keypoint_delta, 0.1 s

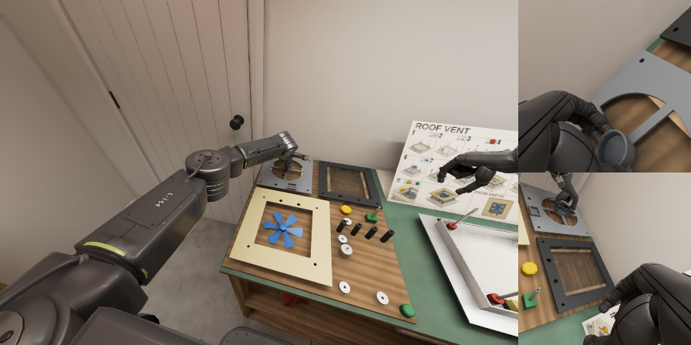R 474 313 293, 0 100 0, -34 0 94, 16, tips 12 20 104, 13 60 105, 5 36 62, -8 34 55, -18 33 50. L 122 501 579, 0 100 0, -26 0 -97, 31, tips 12 -18 104, 20 -62 105, 4 -60 105, -8 -34 53, -17 -33 48. Base. Camera 540, 0 68 73, 100 0 0

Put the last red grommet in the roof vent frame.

R500500500t500501500i500499500m500500500r500500500l500500499 L500500500503499514496499485t505464485i498520494m500517493r499500498l500500499 B500500500
